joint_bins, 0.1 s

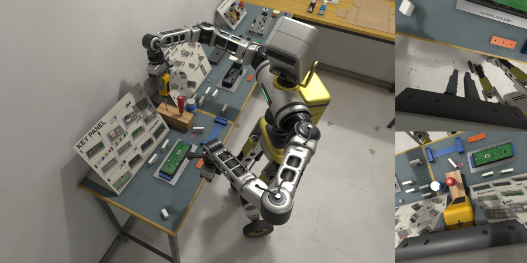R joints 100 40 -86 73 -74 106 75, 498 -229 1116, -16 13 -98, 61 79 0, 42. L joints 97 55 -106 123 89 -80 32, 360 199 972, -1 0 -100, -59 -81 0, 15. Torso joints 461. Base. Camera 519 721 1960, -12 -61 -78, -99 16 2

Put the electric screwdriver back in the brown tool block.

127 131 128 129 128 128 124 74 128 128 128 128 128 128 128 35 128 128 128 128
